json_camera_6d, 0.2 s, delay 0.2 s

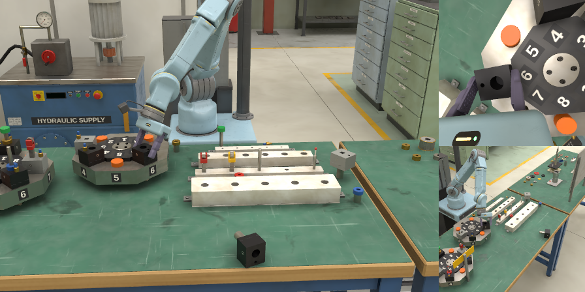R -231 4 1381, -39 92 -6, -74 -28 61, 57. Base. Camera 655, 0 -92 -40
{"arm": {"position": [-0.231, 0.004, 1.381], "rotation": [-0.542, -0.283, -0.791, -0.743, -0.278, 0.608], "gripper": 0.057}, "base": [0.000, 0.000, 0.000]}

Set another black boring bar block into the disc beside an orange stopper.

{"arm": {"position": [-0.232, 0.006, 1.382], "rotation": [-0.542, -0.280, -0.793, -0.744, -0.279, 0.607], "gripper": 0.068}, "base": [0.000, 0.000, 0.000]}
